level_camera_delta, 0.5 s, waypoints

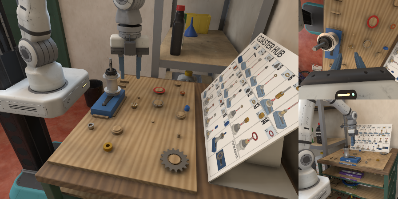R -52 244 548, 0 100 0, 100 0 9, 39. Camera 1241, 2 52 85, 100 -4 0

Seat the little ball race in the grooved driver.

R512587493500474500500
